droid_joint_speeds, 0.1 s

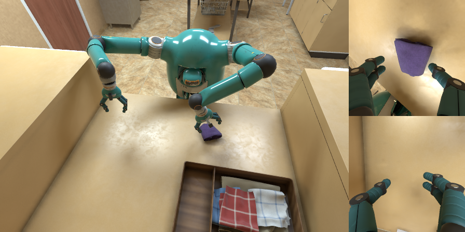R joints 99 89 -72 108 98 -93 -68, 460 -353 184, 9 -9 -99, -34 93 -12, 69, tips 0 -44 146, 12 43 147, -12 42 147. L joints 123 46 -110 103 -65 82 13, 404 140 84, -19 31 -93, 50 -79 -36, 93, tips 0 56 146, 12 -55 147, -12 -55 147. Torso joints 458. Base. Camera 1010 120 878, -62 -17 -77, -22 98 -5

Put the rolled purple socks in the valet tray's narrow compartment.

[-0.01, 0.01, 0.00, -0.01, 0.00, 0.01, -0.02, 0.45, 0.000, 0.000, 0.000, 0.000, 0.000, 0.000, 0.000, 0.000, 0.000, 0.00, -0.02, 0.00, -0.02, 0.01, 0.01, 0.00, 0.25, 0.000, 0.000, 0.000, 0.000, 0.000, 0.000, 0.000, 0.000, 0.000, 0.000, 0.000, 0.000, 0.00]
